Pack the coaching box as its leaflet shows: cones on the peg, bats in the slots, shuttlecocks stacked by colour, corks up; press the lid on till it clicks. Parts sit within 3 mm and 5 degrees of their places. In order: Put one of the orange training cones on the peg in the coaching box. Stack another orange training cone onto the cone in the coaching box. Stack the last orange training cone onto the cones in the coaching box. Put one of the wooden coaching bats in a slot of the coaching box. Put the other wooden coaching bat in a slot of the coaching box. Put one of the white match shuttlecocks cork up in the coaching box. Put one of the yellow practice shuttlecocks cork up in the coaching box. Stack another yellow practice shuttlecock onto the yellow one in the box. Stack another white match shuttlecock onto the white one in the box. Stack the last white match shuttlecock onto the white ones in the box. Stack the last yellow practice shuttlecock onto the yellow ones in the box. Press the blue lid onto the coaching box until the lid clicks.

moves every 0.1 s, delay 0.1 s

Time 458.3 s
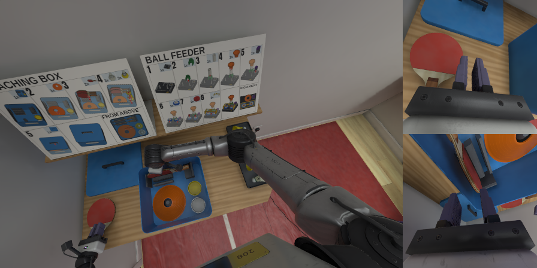C567 R449682285484599496494495400036e536627294 L381703221485550585595483527012e375603156 E479567

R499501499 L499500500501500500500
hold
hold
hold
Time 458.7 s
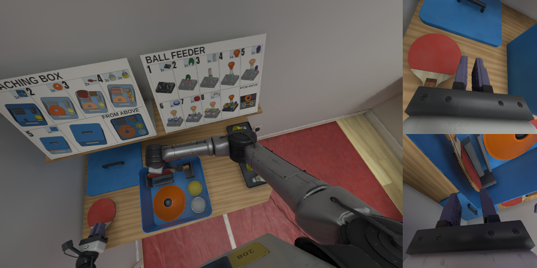C567 R449682284483598496494494400036e537628294 L381703221485549586595483526012e376604156 E479567

L492508494499500502540
L484518487498500504540
L475528480496501508540
L470532477495501511540
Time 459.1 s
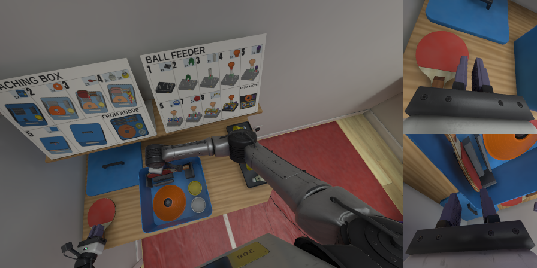C567 R449682284483598495494494400036e538628294 L376708218483550585596487526016e377606156 E479567

L474528480496501509535
L482520485497500505500
L490510493
L496503498499500501500
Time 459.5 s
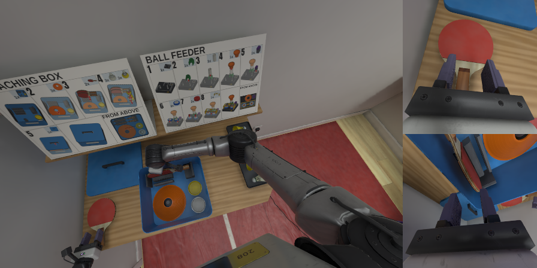C567 R449682284483598495494494400036e538628294 L367719210479553582597499525052e381614157 E479567

hold
hold
hold
hold
L500509500
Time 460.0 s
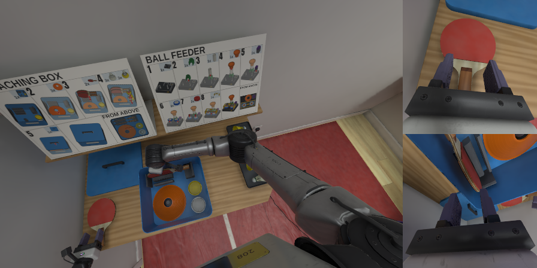C567 R449682284483598495494494400036e538628294 L366719210479553582597500525056e381614157 E479567

L500519500
L501522500
L500519500
L499515499
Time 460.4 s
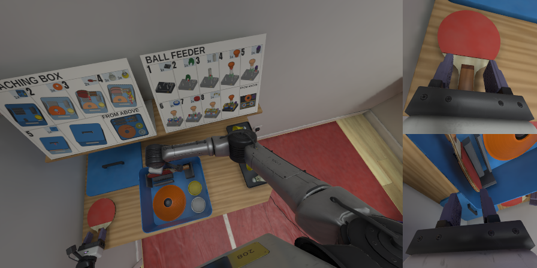C567 R449682284483599496494494400036e537628294 L366726210479553582597500525056e384620159 E479567

L500511500
L500509500
L500507500
hold
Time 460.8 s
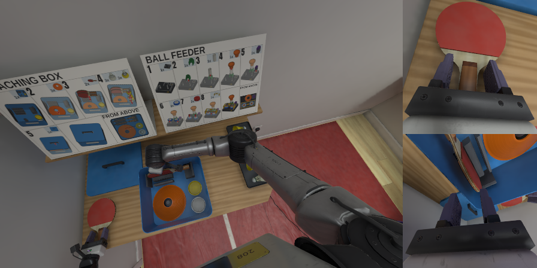C567 R449682284483598496494494400036e538628294 L366731210479553582597500525056e388626161 E479567

hold
L499500500500500500460
L499500500500500500460
L500500500500500500460
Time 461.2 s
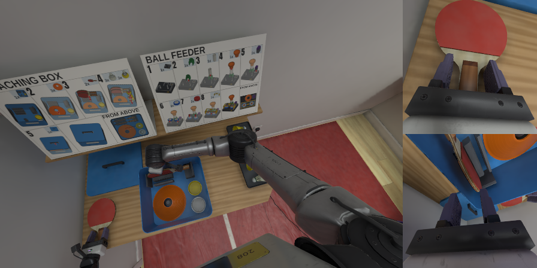C567 R449682284483598495494494400036e538628294 L366731210479553582597500525056e388627162 E479567

hold
hold
L500500500500500500466
hold
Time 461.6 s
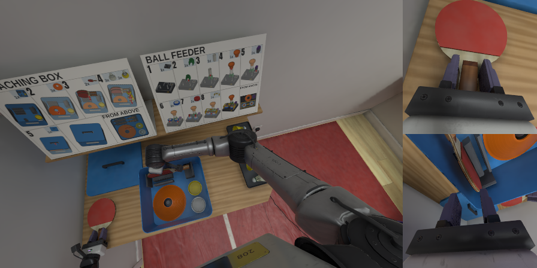C567 R449682284483598495494494400036e538628294 L366731210479553582597500525032e388627162 E479567

hold
hold
hold
R502492502499503502500 L500487500
R504484503497508504500 L502473501
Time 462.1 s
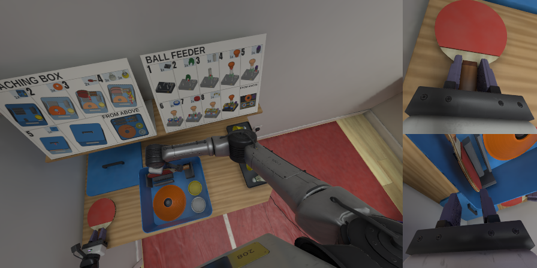C567 R449682284483598495493494400036e538628294 L366731210479553582597500525029e388627162 E479567

R505480503494516508500 L507458505502500498500
R505479503491522511500 L516449513504500495500
R505477504487527513500 L528450521505500491500
R504476504484530514500 L538456529506499488500
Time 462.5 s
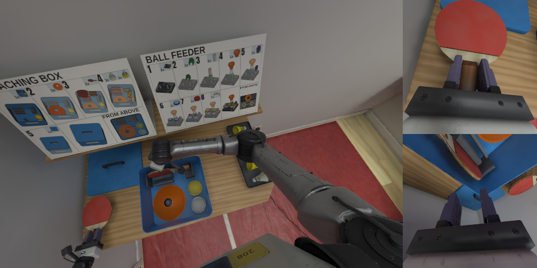C567 R451673286469595491469481407036e546630295 L371713213481552583596494526029e380611156 E479567

R505475503481530514500 L544461534507499486500
R504475502479529514500 L546464534508499486500
R500474500478528513500 L546464535508499486500
R496474496477526513500 L546465534507500485500
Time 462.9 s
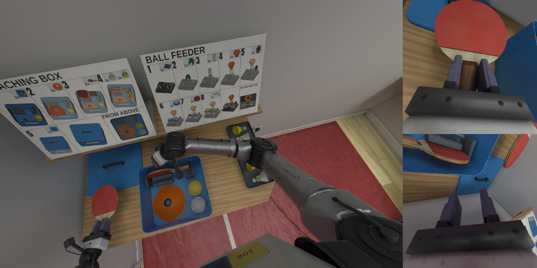C567 R453662287445582485441449438036e558637290 L390696227489547587593473526029e375602155 E479567

R492477493477522512500 L545465534507500485500
R489480492479518510500 L545465534507500485500e499504508
R488483492485512506500 L546465534506500485500
R489487493492506503500 L545465534506500486500
